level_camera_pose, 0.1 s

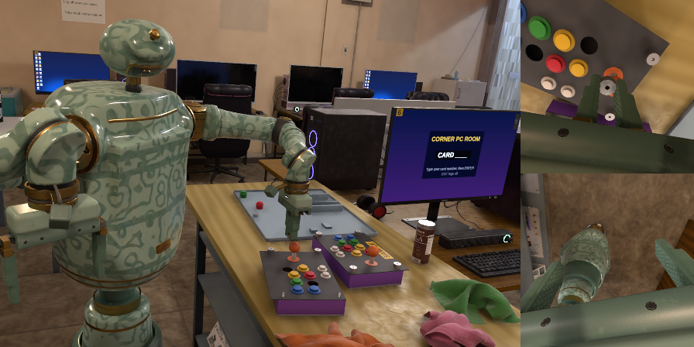R -272 352 595, 1 100 1, -74 1 -68, 110. L 120 484 1139, 0 100 0, -37 0 93, 18. Base. Camera 1463, 2 27 96, 100 -7 0
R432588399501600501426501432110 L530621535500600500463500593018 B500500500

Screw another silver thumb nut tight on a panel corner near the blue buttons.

L529621521499600500456500590000
